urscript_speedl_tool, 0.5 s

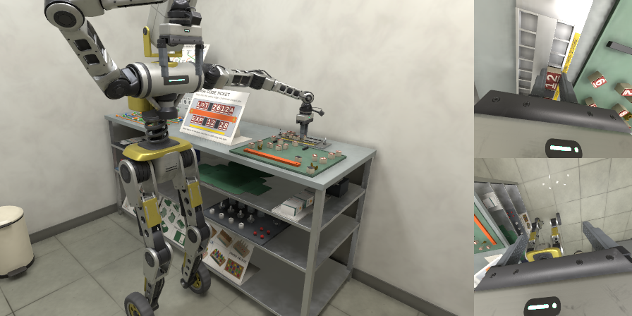R -151 59 879, 0 100 0, -66 0 -75, 110. L 375 430 1599, 0 100 0, -63 0 -78, 25. Base. Camera 1326, 1 34 94, 100 -2 0

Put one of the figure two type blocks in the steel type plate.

speedl(in_tool([0.000, 0.000, 0.000, 0.00, 0.00, 0.00]), a=5) # right
rq_move(0) # right
speedl(in_tool([0.000, 0.000, 0.018, 0.00, 0.00, 0.00]), a=5) # left
rq_move(221) # left
set_base([0.000, 0.000, 0.000])
